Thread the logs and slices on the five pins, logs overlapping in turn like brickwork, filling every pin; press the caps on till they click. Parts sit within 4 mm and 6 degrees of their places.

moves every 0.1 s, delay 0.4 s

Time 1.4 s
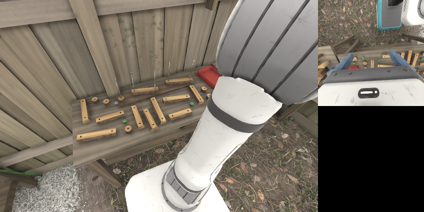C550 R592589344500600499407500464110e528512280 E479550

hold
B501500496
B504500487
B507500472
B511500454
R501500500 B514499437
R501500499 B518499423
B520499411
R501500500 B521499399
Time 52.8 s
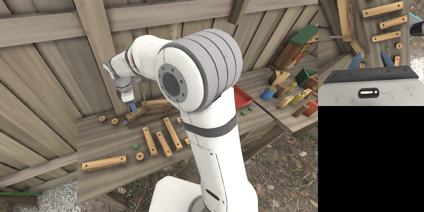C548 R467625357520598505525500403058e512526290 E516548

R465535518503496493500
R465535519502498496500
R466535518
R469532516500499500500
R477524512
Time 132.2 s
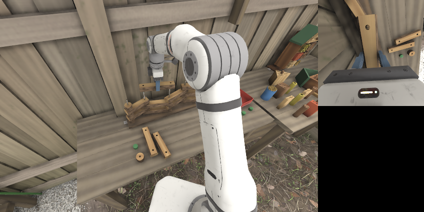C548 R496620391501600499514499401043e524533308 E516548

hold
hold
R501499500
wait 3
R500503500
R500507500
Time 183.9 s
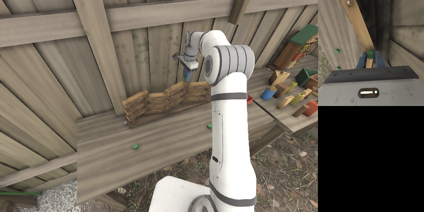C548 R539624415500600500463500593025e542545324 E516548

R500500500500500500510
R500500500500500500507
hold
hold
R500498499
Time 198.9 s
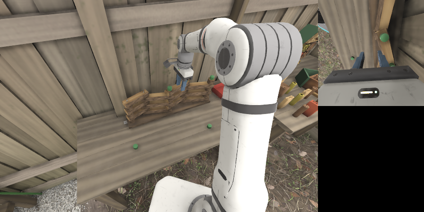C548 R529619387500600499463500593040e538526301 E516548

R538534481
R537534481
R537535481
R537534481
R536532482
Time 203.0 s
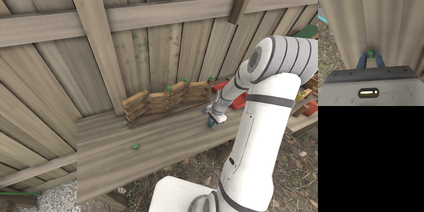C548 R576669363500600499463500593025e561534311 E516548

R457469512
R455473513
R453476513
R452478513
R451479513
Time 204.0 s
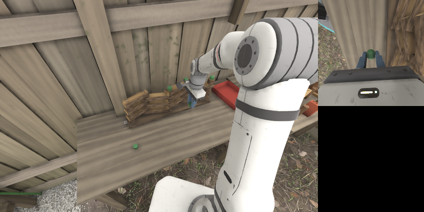C548 R540634373500600499463501593025e542523296 E516548

R449486514
R449487514
R449491514
R448494514
R450497513
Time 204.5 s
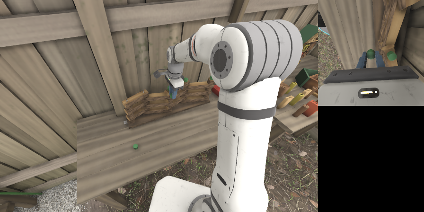C548 R514624380500600499463501593025e533525298 E516548

R454500512
R466501509
R478502506
R490501503
hold
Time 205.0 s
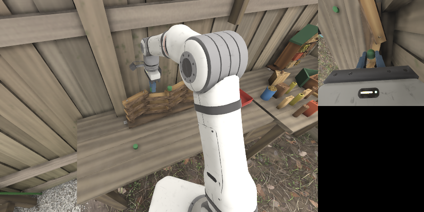C548 R487619387501600499463501593025e521532305 E516548

hold
hold
R501504500
R501508500
R500510500
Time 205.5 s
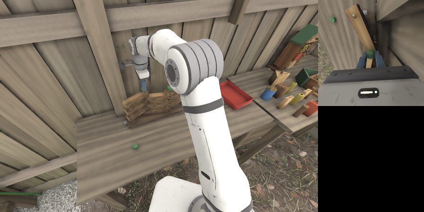C548 R477620390500600499463501593025e515536309 E516548

R500509499
R500508499
R500507500
R500505500
hold
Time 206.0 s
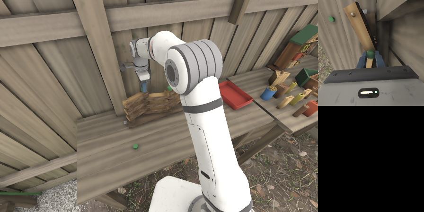C548 R477623390500600499463501593025e515537310 E516548

hold
R500502499500500500510
R500502499500500500507
hold
hold
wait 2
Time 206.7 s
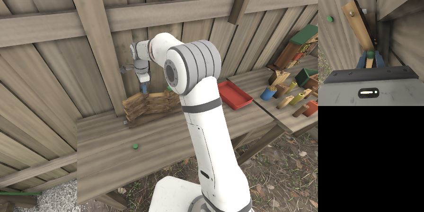C548 R477625390500600500463500593025e515537310 E516548

R500493500
R500483500
R500481500
R500489500
hold
hold
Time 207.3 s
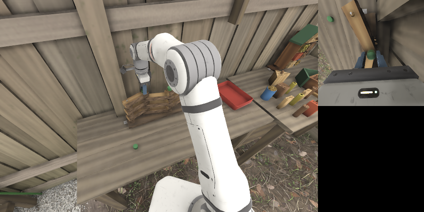C548 R477625390500600499463501593032e515537310 E516548

hold
R500500499500500500468
hold
hold
R500499500
hold
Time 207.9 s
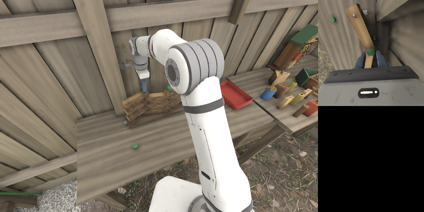C548 R477620390500600500463500593032e515536309 E516548

hold
R500500500
hold
R500503500
R500508500
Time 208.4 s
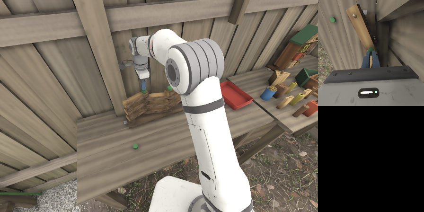C548 R477620390500600500463500593002e516536309 E516548

R500513500
R500517500
R500520500
hold
hold
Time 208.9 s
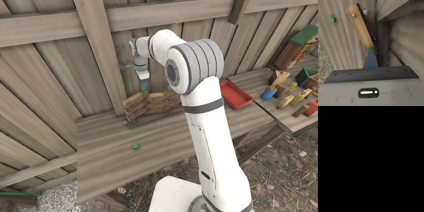C548 R477621390500600500463500593000e515536309 E516548

R500508500498500499540
R500498500
R500490499
R500483496
R498482486
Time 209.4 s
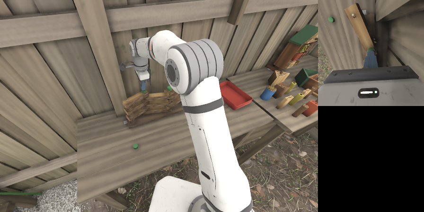C548 R477622391499600501463499593000e515537310 E516548

R495487475
R494498465
R493510459
R492524456
R492531456
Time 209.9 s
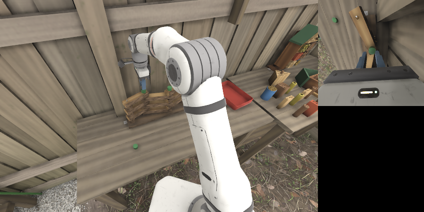C548 R476616388500600499463501593030e516534307 E516548

R493536457
R493537458
R493539459
R493539460
R493540460
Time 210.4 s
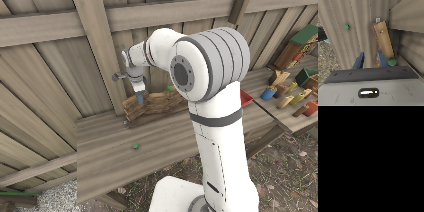C548 R473624367500600500463500593040e517527295 E516548

R493540460
R493538462
R494535465
R496526473
R497517483
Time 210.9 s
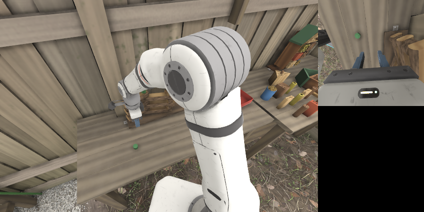C548 R469644346500600500463500593040e513525289 E516548

R498508492
hold
hold
hold
R500506500
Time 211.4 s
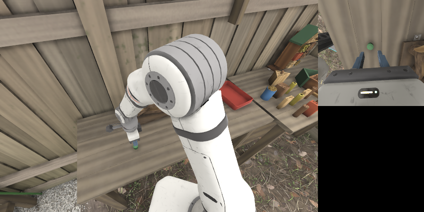C548 R467659330501600500463500593040e507528289 E516548

R500515500
R500526500
R500533500
R501529500
R500520500
R500509500
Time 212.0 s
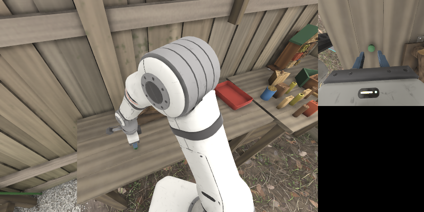C548 R466663329500600500463500593040e505529290 E516548

hold
hold
R500499500500500500473
R500500500
hold
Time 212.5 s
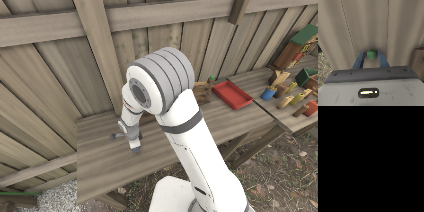C548 R467675329500600499463501593040e499536296 E516548

hold
hold
hold
hold
hold
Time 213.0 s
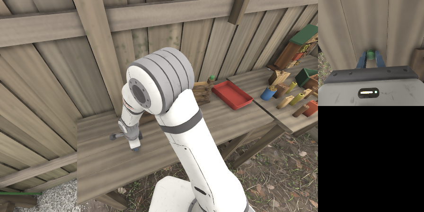C548 R467675329500600499463501593025e499536296 E516548

R500492500
R500482501
R500467503
R499456506
R497449513
R495448520
R493450527
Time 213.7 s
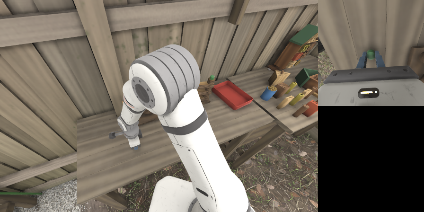C548 R467670330500600500463501593025e500534295 E516548

R492451530
R492453532
R492455534
R491458538
R490463541
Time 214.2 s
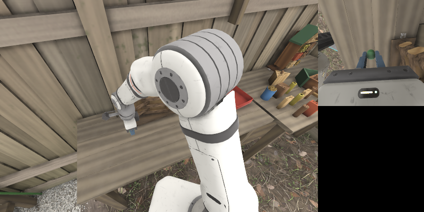C548 R464644339500600499463501593025e511525287 E516548

R489473544
R489483545
R491494536
R494500524
R497501511
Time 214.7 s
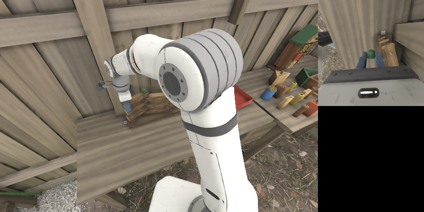C548 R459622358500600499463501593025e512526290 E516548

hold
hold
hold
R500504500
R500508500
